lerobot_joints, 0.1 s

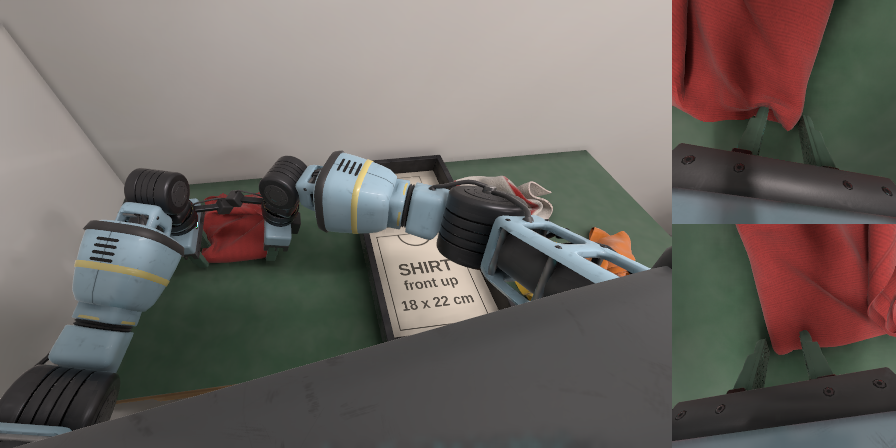R joints 76 9 -77 67 65 -70 -27, 534 21 828, 8 27 -96, 99 -15 4, 38. L joints 54 7 -26 74 21 -102 -74, 553 165 831, 7 -1 -100, -99 13 -7, 38. Torso joints 484. Base. Head -15 52. Camera 129 -19 1399, 59 -16 -79, -26 -97 0
{"right_j1.pos": 76.1, "right_j2.pos": 8.6, "right_j3.pos": -77.2, "right_j4.pos": 66.6, "right_j5.pos": 65.2, "right_j6.pos": -69.9, "right_j7.pos": -27.0, "right_grip.pos": 35, "left_j1.pos": 53.6, "left_j2.pos": 7.0, "left_j3.pos": -26.3, "left_j4.pos": 74.1, "left_j5.pos": 20.7, "left_j6.pos": -102.3, "left_j7.pos": -74.0, "left_grip.pos": 35, "t1.pos": 483.7, "forward.pos": 0.0, "left.pos": 0.0, "turn_left.pos": 0.0, "pan.pos": -15.0, "tilt.pos": 52.1}

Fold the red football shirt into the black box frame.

{"right_j1.pos": 75.8, "right_j2.pos": 8.4, "right_j3.pos": -77.3, "right_j4.pos": 66.1, "right_j5.pos": 65.1, "right_j6.pos": -69.6, "right_j7.pos": -27.3, "right_grip.pos": 35, "left_j1.pos": 53.4, "left_j2.pos": 7.0, "left_j3.pos": -26.4, "left_j4.pos": 73.6, "left_j5.pos": 20.6, "left_j6.pos": -101.7, "left_j7.pos": -74.1, "left_grip.pos": 35, "t1.pos": 483.7, "forward.pos": 0.0, "left.pos": 0.0, "turn_left.pos": 0.0, "pan.pos": -15.1, "tilt.pos": 52.1}
